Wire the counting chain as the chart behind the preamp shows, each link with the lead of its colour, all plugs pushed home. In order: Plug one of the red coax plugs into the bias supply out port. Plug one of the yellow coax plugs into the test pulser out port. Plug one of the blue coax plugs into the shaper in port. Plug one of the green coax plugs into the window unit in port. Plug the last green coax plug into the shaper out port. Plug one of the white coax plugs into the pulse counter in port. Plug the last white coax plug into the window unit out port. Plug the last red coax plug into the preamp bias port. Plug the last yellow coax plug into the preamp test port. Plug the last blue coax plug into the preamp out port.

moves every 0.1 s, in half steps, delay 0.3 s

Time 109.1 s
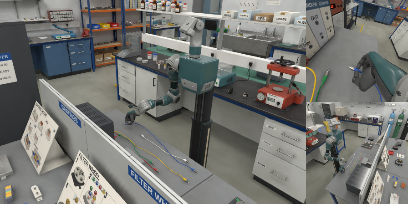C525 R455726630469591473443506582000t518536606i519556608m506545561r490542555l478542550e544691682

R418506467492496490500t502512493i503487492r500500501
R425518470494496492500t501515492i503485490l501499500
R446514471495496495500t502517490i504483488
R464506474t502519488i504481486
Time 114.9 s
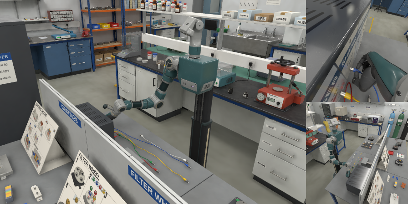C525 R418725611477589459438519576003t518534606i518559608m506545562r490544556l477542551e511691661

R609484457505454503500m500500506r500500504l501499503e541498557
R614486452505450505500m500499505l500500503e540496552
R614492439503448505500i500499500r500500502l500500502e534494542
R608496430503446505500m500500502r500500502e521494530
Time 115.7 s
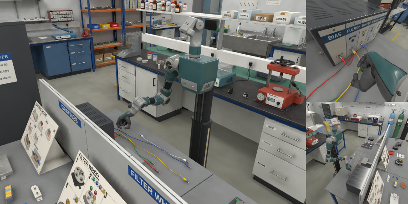C525 R457717595497590456406512532011t518528606i517566608m506543573r490541564l478540558e525691677

R591510407498444506500
R584514403498442506500
R574522394498444506500
R561526388497446505500
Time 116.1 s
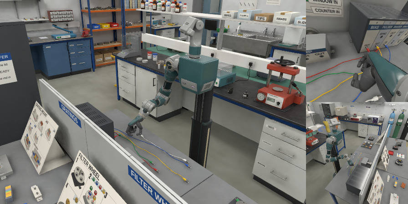C525 R478719577511590458401508491011t518528606i517566608m506544574r490541566l479540559e524691677

R551528394497450505500
R542524406497456503500e456496434
R530518427498468501500e463494446
R520512449498478501500
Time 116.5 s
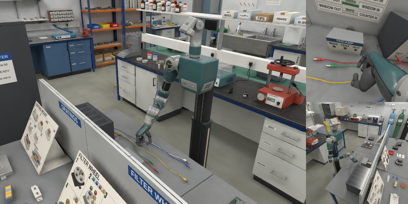C525 R495723555523591464413503451011t518528606i517566608m506544574r490540566l479539560e518693665

R511506474498488501500
hold
hold
hold
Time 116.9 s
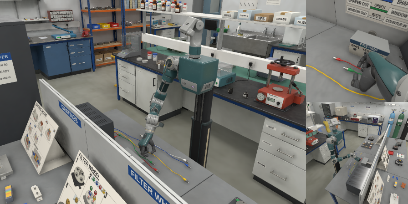C525 R501727540529591470427501432011t518528606i517566608m506544574r490540566l479539560e511692654

hold
R508516488
R513530476500498500500
R513534481
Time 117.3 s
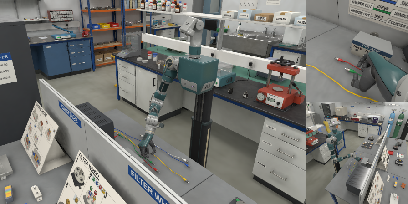C525 R502727538530591470429500429011t518528606i517566608m506544574r490540566l479539560e511692653

R510528492499498502500
R511522507
R513512512500500500500
R510514509
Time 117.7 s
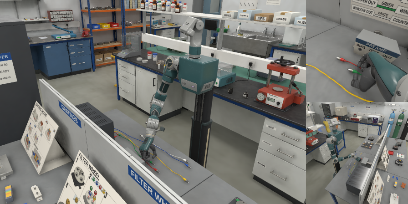C525 R503732535530590470430500429011t518528606i517566608m506544574r490540566l479539560e512693650

R505518503
hold
R504508501
Rt499503500i500497500
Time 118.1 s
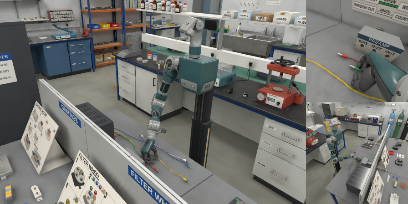C525 R505736536530591470430500428011t518528606i517566608m506544574r490540566l479539560e514693652

Rt500505500i501495500
hold
Ri500495500
Ri500496501
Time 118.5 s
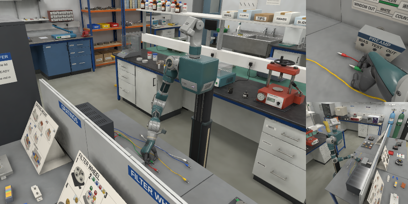C525 R505737536530590470430499428011t518529606i517565608m506544574r490540566l479539560e514693652

Rt499501501i500496501
Rt499502501i500495501
Rt499503500i500495500
Rt500503498i501496498
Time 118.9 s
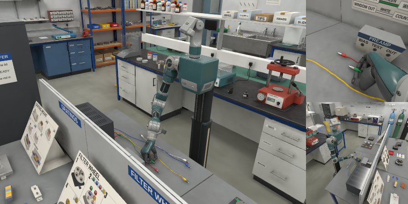C525 R505737536530590470430499428004t518533606i518560607m506544574r490540566l479539560e514693652

Rt501514493i503487492m500500497r500500498l500500498
Rt503522486i505480485r500500497l501500497
Rt503523485i505478484m500500497
Rm500500497r500500497l501501497
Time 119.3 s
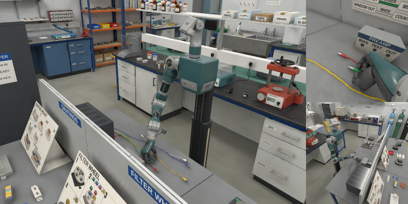C525 R505737536530590470430499428001t518534606i518557608m506544574r490540566l479539560e514693652

Rm500500497r500500497
Rm500500497l500500498
Rt503523485m500500497r500500497l500500498
hold
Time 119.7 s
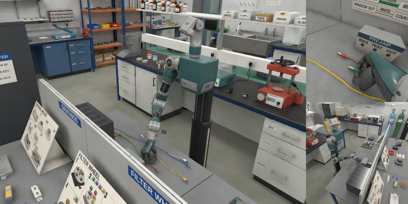C525 R505737536530590470430499428000t518536605i519557607m506544571r490540563l479539557e514693652

Ri505477484m500500497r500501497l500501498
R504508501
Rt503523484i505477483m500500497r500501498l500501498
hold
R504506501
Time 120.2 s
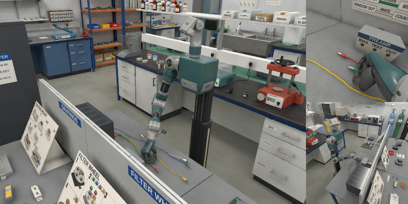C525 R505737536530590470430499429000t518537606i519557608m506544565r490541558l479540553e514693652

R504494501m500501499r500501499l500501499
R506478502
R507462504t503522485i505478484
R511452505t502518489i504481488m500501499r499501499
R526442505t501514492i503485491m500501498r499501498l500501499
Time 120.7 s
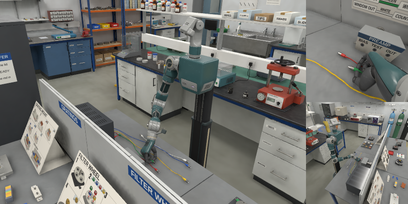C525 R505736536530591470430500428000t518537606i519557608m506544563r490542556l478542551e514693652

R543436495t501511494i503488493m500501499e505502489
R567454466t502513493i503487492r500501500e524506459
R588476437t502512493m500500501l501499500e545510431
R600490421t502514492i503486491m500499501l501499501e557508418
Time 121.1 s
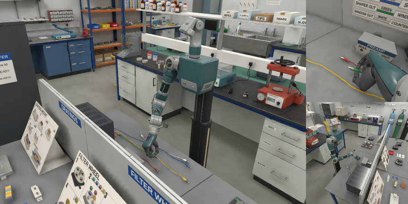C525 R509725537530591470430500429000t518536606i518556608m506546561r490543555l478543550e514693652

R601494417t501512494i502488493e560502417
R601494417e537490415
R600492421500502500500t502513493i501486492e504478410
R595490439500512500500t503516490i496487491e495474418
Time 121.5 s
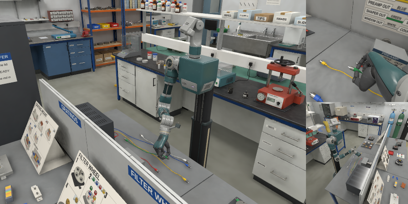C525 R527720524530591471430500428000t518536606i519556608m506545562r490543555l478542550e523695640

R587488468500522500500t505519488i497485490e505478435
R561486521498538499500t506521486i503482487e514494479
R529486570498550499500t506523484i504480485e536516526
R503488596500554500500t506525482i505478482e548526554
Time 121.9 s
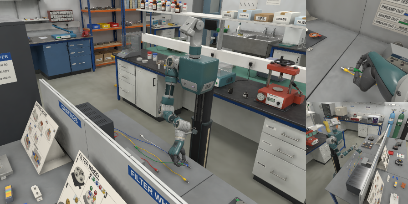C525 R548718509529591469426500433000t516536607i520555608m506545562r490543556l478542551e527691621

R487490602500550500500e542522561
R466492603500544500500e519518569
R447494604502538501500e501516575
R431496604502530501500e482514582
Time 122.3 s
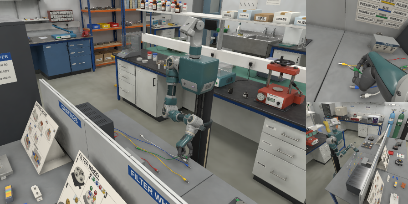C525 R552715523516590460407500462000t518536606i519556608m506545562r490543556l478542551e533693623

R422498603502524501500e470508587
R419498602502522501500e465502592
R417498602499522502500e462494593
R417498600501520502500e462488595
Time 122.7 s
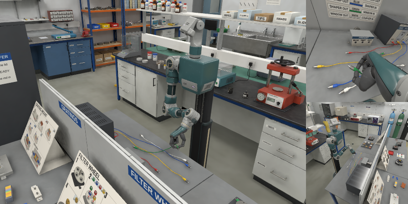C525 R540714544506590458401500487000t518536606i519556608m506545562r490543556l478542551e534697639

R420498598502520501500e462482593
R422498599500520500500e464476594
R422496597499520502500t503523484i505479484e464468596
R420496597501520502500t503521486i505481486e464458594
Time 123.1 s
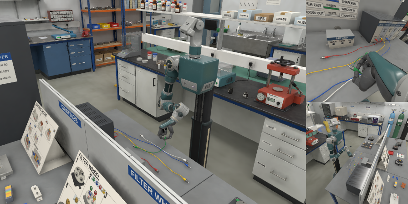C525 R522713566499590457400500502000t518536606i519556608m506545562r490543556l478542551e526696659

R420496597502520501500e463450591
R423496595500520500500t503518489i504484489e463442592
R423494595499520502500t502514492i503487492e462432589
R421494595501520502500t502512493i503489493e460420587
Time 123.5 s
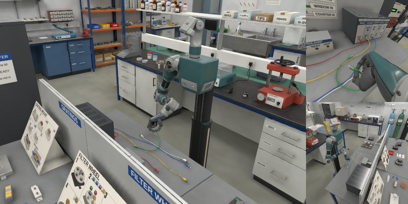C525 R507713585494590458401500516000t518536606i519556608m506545562r490543556l478542551e519689680

R421496595501520502500e459410582
R423496595500520500500e459400576
R423494595500520500500e457390569
R421494595500520500500t502514492i503488492e456380556
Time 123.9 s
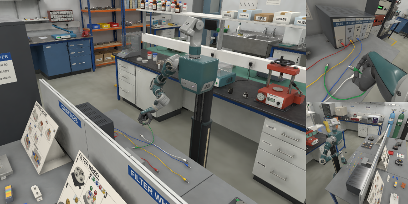C525 R487712608487591460405500532000t518536606i518556609m506545562r490543556l478542551e510674700

R419496592501520502500t502516490i503485490e449372542
R419498586502522501500t501512493i502489493e440370523
R416502575501522498500t502515491i503486491e441382503
R411510544499522496500t502517489i502484489
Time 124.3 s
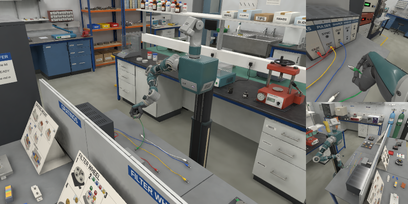C525 R472712627482590461410501544000t518536606i518556608m506545562r490543556l478542551e501651715

R411520513498522491500t502515492i500486491
R413528491497524489500t502517490i502484490
R413530477497522489500t503519488i503482488
R415534469495522488500t503521486i504480486
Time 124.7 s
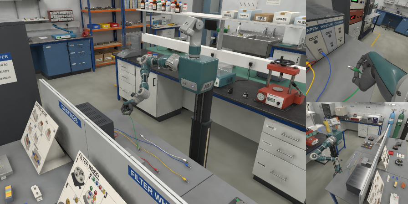C525 R453713643477591465419502558000t518536606i520556609m506545562r490543556l478542551e491630717

R416534467495520488500t504523484i505478484
R418534467495520488500t504524483i505478483
R423530469494518490500
R439518471495512495500
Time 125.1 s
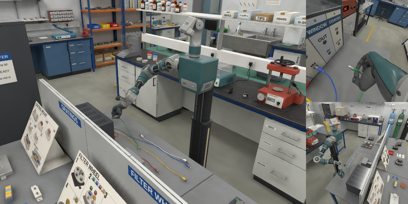C525 R433720639480591465430511570000t518536606i519556608m506545562r490543556l478542551e493649710

R459506475499506498500e480520457
R481500485
Rt503521486i505481486
Rt502517490i503484490m500501499r500501499l500501499
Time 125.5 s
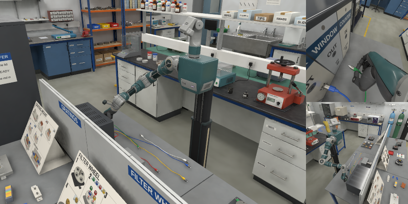C525 R416726631482591464440519578000t518536606i519556608m506545562r490543556l478542551e489663695

R504498501499500502500t502512493i503488493
R502498501i502489493r500500499
Rl500499500
hold
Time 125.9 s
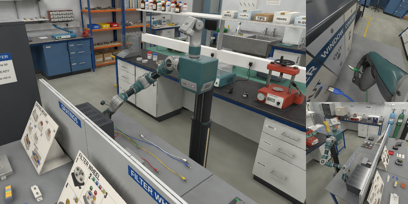C525 R414726630482592464441519578000t518536606i519556609m506546562r490544555l478543550e488664692

Ri498488492m500499501r500500501l501499501
hold
hold
hold
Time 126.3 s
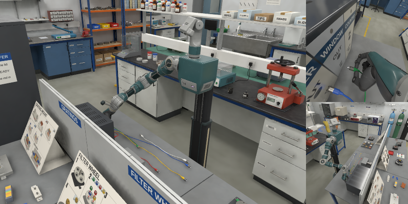C525 R414727630482591464441519578000t518536607i524555609m506546561r490543555l477542550e488664693

hold
hold
hold
R495498495505492495500
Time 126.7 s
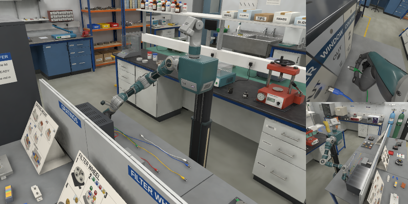C525 R414726630482591464441519578000t518536606i523556608m506545562r490543556l478542551e488664693

R486498490509486488500
R483498487512484487500
R487500488512484487500
R494498492506488491500t504513493
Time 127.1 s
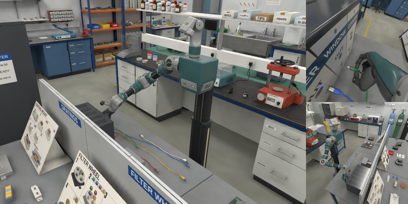C525 R413726629485593466438519576000t518536606i523556608m506545562r490543556l478542551e487663692

hold
hold
hold
hold
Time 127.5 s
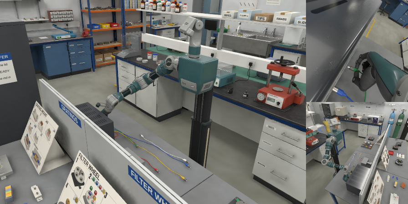C525 R410727627496595470433519572000t518536606i523556608m506545562r490543556l478542551e483663687

hold
R512498509
R522498518
R527496524502502501500
R529492524504502501500
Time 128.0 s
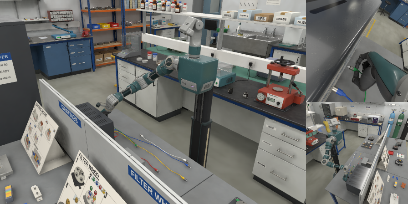C525 R410727627496595470433519571000t519536606i523556609m506545562r490543556l478542551e483663687

R532482534508504500500
R536474545515508500500e501470533
R530490550523516498500t504514492i499486491
R520512549530520496500t504517490i500484489
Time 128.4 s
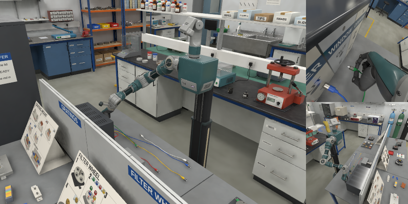C525 R415726632495596472433518572000t519536606i523556609m506545562r490543556l478542551e485661693

R500534529528518497500t504519488i501483488
R488546507519512497500t503521486i503482487
R488542497511506499500t503523484i505481486
R496532499504502499500t503525482i505479484
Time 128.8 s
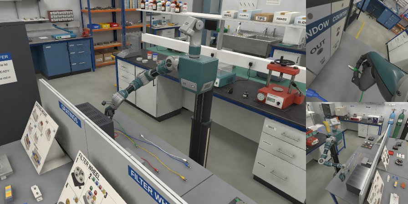C525 R421725643495599488441507581000t520536606i519556608m506545562r490543556l478542551e485658695

R502528501t503523484i505480486
R502524501t502519488i504483489m500501499r500500499
R502514501t501514491i503487492r500501498l500501499
Rt500512493i502490494r500500499
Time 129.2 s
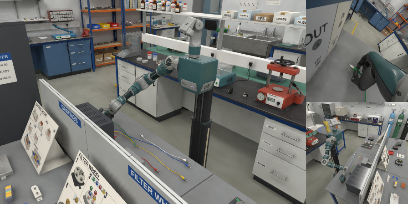C525 R418734644496600497446500584000t521537606i519556608m506545562r490543556l478542551e485664688

hold
Ri502489494m500499501l500499501
Rt500509495i502491496l500500501
Rt500503499i501497499m500500501l501500500
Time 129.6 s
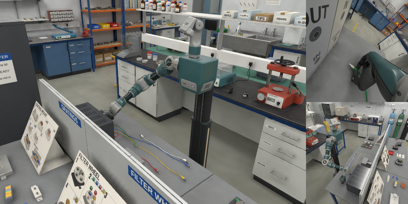C525 R418737644496600497446500584000t522537606i518556608m506546561r490544555l478542550e485666686

Rt500499500i500501500m500501499l500501499
Rt500499500
R502498499t500498499i499501499
Rt500498500i499502499
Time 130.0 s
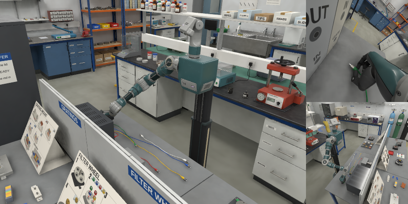C525 R418737644496600497446500584000t521536607i519556609m506545562r490543555l478542550e485666686

Rt499494501i499507499m500499503r500499502l501498502
Rt498492501i499508499m500499505r500498506l501496503
Rt497495501i499506500m500497508r500498505l501497506
Rt498499499i500502500m500498507r500498507
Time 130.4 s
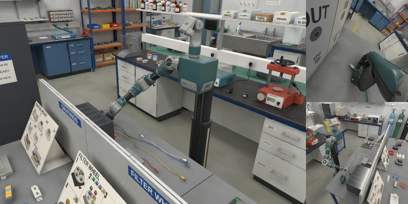C525 R418737644496600497446500584004t521534606i518559608m506546561r490543555l477543549e485666686

Rt498501499m500499507
Rm500500505r500499505l500501503
R502494501r500500502
R502486501r500500502l500500502
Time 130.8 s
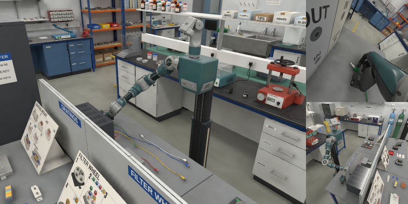C525 R418737644496600497446500584012t519528607i517566608m506543569r490541561l478539555e485666686

R504476501499500502500
R506466500495498509500l500500501
R510460501488494520500l501500501
R516470502480486530500l501499502e520464565
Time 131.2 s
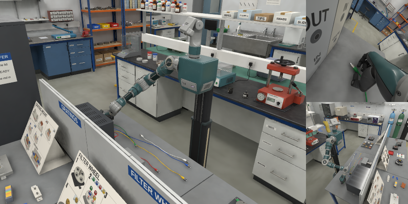C525 R418736644496600497446500584011t518528606i518566608m506543574r490540565l478540558e485665687

R518486501474482536500l500499501e526460571
R516494500475484533500l500499501
R513496497481490524500
R507498498488494513500
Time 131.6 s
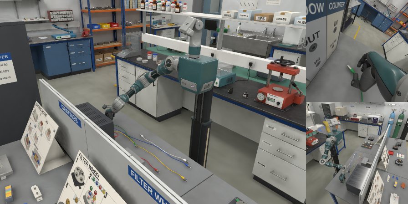C525 R419729644483598488442499581011t518528606i518566608m506543574r490540566l479540559e488660696

R504498499
hold
hold
hold
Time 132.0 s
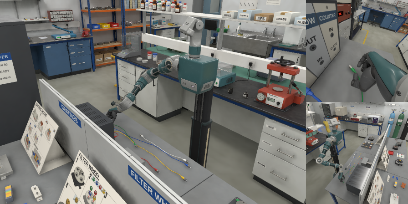C525 R421728644468591473435500576011t518528606i518566608m506543574r490540566l479539560e492656704

hold
hold
R504498501
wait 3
R500504500500512500500
R496508499500524500500
R490512497500536500500
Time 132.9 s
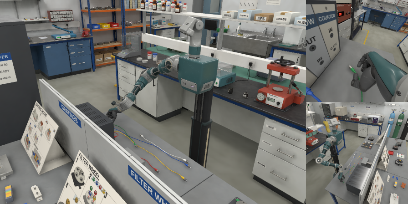C525 R422728644468590472435500576011t518528606i518566608m506543574r490540566l479539560e492655705

R490516499500546500500
R490518499500546500500
R492518500500538500500
R496520501500524500500e494522461
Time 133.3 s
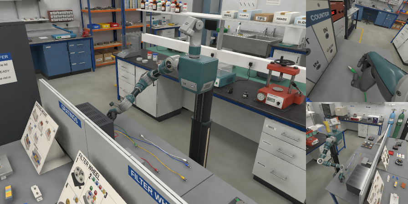C525 R420730644464591478448500585011t518528606i518566608m506543574r490540566l479539560e493662700

R500524500502514501500e497514474
R502524501
R502524499t500503500i500497500
R502514501500500500500t500505500i501495500
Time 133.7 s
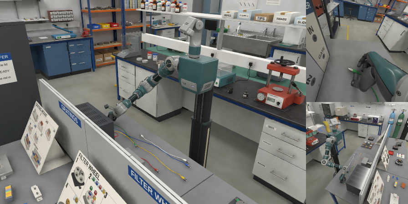C525 R417734644459591488473500596011t518528606i518566608m506543574r490540566l479539560e493671689

hold
Ri500495500
Ri500495500
Rt499501501
